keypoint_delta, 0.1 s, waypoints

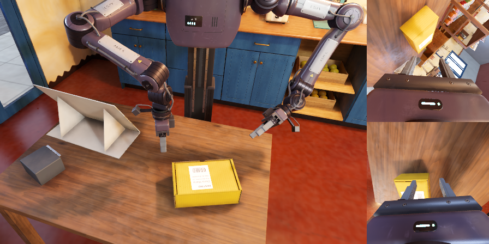R -73 668 689, 1 99 -11, -11 11 99, 60. L 289 660 735, -78 36 -51, 7 -76 -64, 60. Base. Camera 844, 0 63 77, 100 -1 0

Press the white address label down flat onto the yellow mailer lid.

R478492509500501503500499504 L502500501501500498501500497 B500500500
